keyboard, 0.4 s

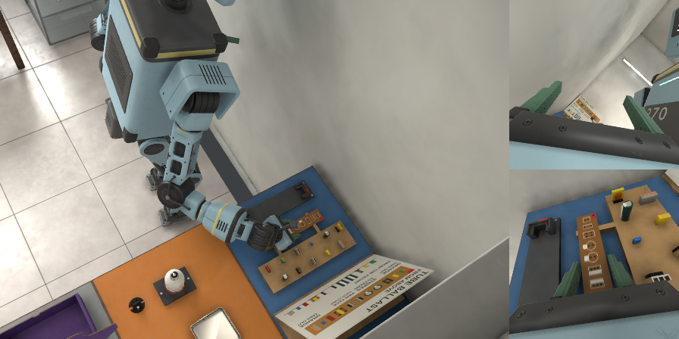R 342 1643 614, 64 66 39, 52 0 -85, 49. L 74 1434 1255, 70 -49 -52, -71 -54 -45, 110. Base. Camera 2464, 11 88 45, 99 -13 0

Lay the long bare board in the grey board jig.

R> r5 x15
